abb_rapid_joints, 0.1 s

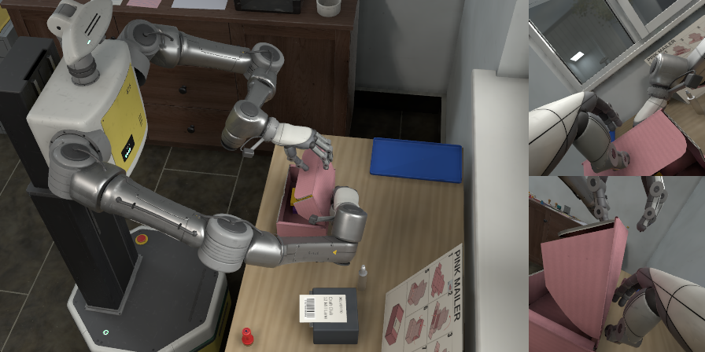R joints 75 30 -102 54 -14 51 90, 664 19 799, -19 24 -95, 3 97 24, 41, tips 14 22 134, 25 79 135, 7 80 135, -12 80 131. L joints 54 36 -69 128 0 -100 86, 605 55 946, 44 0 -90, -90 -1 -44, 45, tips 13 -18 134, 25 -79 136, 6 -79 135, -11 -79 131. Torso joints 666. Base. Camera 777 -1093 2259, -17 63 -76, 98 19 -6
T_ROB_R: MoveAbsJ [75.2,30.2,-102.4,53.9,-13.5,51.3,90.1], vmax, fine, tool0;
T_ROB_R: g_MoveTo 41.1;
T_ROB_R: Set_thumb [13.9,22.2,133.9];
T_ROB_R: Set_index [25.0,79.3,135.2];
T_ROB_R: Set_middle [6.8,79.8,134.7];
T_ROB_R: Set_ring [-11.6,79.9,131.3];
T_ROB_L: MoveAbsJ [53.7,36.4,-68.8,128.4,-0.4,-100.2,85.6], vmax, fine, tool0;
T_ROB_L: g_MoveTo 44.5;
T_ROB_L: Set_thumb [13.2,-18.0,134.2];
T_ROB_L: Set_index [24.6,-78.6,135.6];
T_ROB_L: Set_middle [6.4,-78.9,135.3];
T_ROB_L: Set_ring [-11.4,-79.3,131.2];
Set_torso [666.0];
Set_base [0.0,0.0,0.0];

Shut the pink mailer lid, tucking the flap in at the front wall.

T_ROB_R: MoveAbsJ [75.2,30.2,-102.4,53.9,-13.5,51.4,90.0], vmax, fine, tool0;
T_ROB_R: g_MoveTo 41.0;
T_ROB_R: Set_thumb [13.5,22.7,133.8];
T_ROB_R: Set_index [25.1,79.2,135.2];
T_ROB_R: Set_ring [-11.6,79.6,130.8];
T_ROB_L: MoveAbsJ [54.7,35.6,-63.7,127.2,12.2,-101.5,83.2], vmax, fine, tool0;
T_ROB_L: Set_thumb [13.2,-19.1,134.2];
T_ROB_L: Set_index [24.6,-78.7,135.6];
T_ROB_L: Set_middle [6.1,-79.5,135.4];
Set_base [0.2,0.2,0.0];
